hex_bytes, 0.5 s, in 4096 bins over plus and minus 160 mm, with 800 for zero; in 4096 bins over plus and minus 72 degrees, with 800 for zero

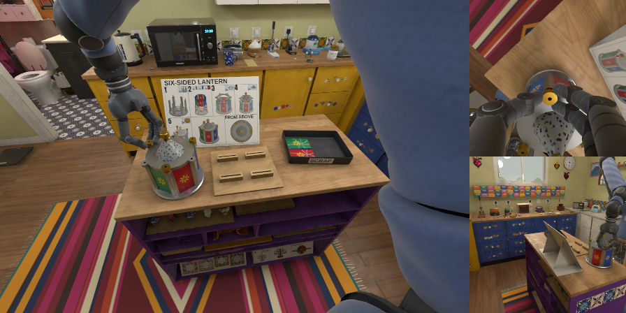R -298 387 492, 9 99 -4, 55 -2 84, 14, tips 0 -18 175, 15 18 177, -15 18 178. Camera 554, 0 68 73, 100 0 0

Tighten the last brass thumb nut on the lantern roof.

81C81B8087E2808E81FFF8008197FF8007E28038007E1803
